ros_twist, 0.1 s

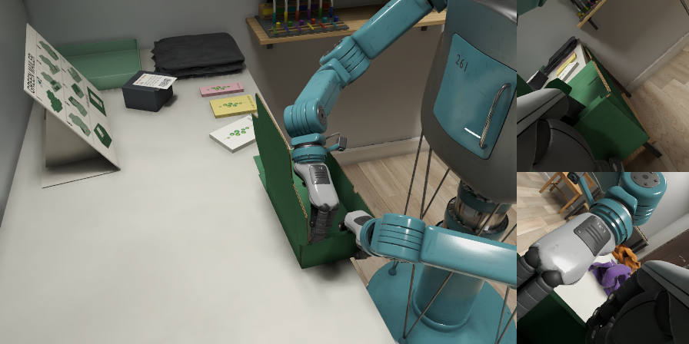R 485 115 87, 16 20 -97, 1 98 21, 0, tips 14 40 124, 21 50 125, 4 51 124. L 400 119 21, 1 -16 -99, -6 99 -16, 11, tips 16 -37 122, 23 -62 124, 5 -64 122. Base. Camera 735 675 722, -19 -76 -62, -97 25 -1

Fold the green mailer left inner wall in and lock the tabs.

right_twist: {linear: {x: 0.000, y: 0.000, z: 0.000}, angular: {x: 0.00, y: 0.00, z: 0.00}}
right_gripper: {position: 0.000}
right_thumb: {thumb_x: 0.000, thumb_y: 0.000, thumb_z: 0.000}
right_index: {index_x: 0.000, index_y: 0.000, index_z: 0.000}
right_middle: {middle_x: 0.000, middle_y: 0.000, middle_z: 0.000}
left_twist: {linear: {x: 0.000, y: 0.000, z: 0.000}, angular: {x: 0.00, y: 0.00, z: 0.00}}
left_gripper: {position: 0.011}
left_thumb: {thumb_x: 0.000, thumb_y: 0.000, thumb_z: 0.000}
left_index: {index_x: 0.000, index_y: 0.000, index_z: 0.000}
left_middle: {middle_x: 0.000, middle_y: 0.000, middle_z: 0.000}
cmd_vel: {linear: {x: 0.000, y: 0.000}, angular: {z: 0.00}}
